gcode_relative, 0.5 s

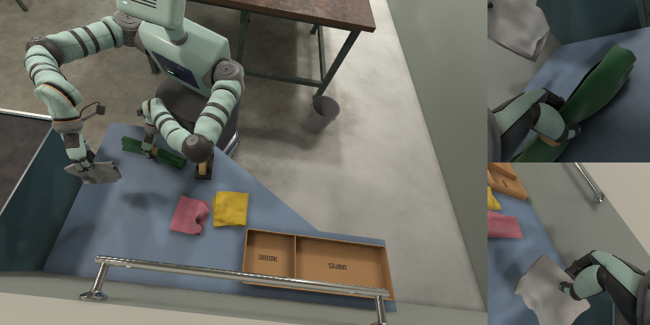R 621 47 231, 10 -1 -100, 75 66 7, 0, tips 13 36 103, 18 48 105, 4 48 105. L 434 50 12, 0 0 -100, -97 -23 0, 11, tips 13 -27 104, 18 -52 105, 3 -50 105. Base. Camera 674 526 875, -43 -13 -90, -49 86 11

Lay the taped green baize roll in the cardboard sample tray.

T2 G91 G1 X0.0 Y0.0 Z6.9 A0.0 B0.0 C0.0 S0.0
T2 M100 (index) -0.1 0.8 -1.0
T2 M100 (middle) -0.1 1.9 -0.2
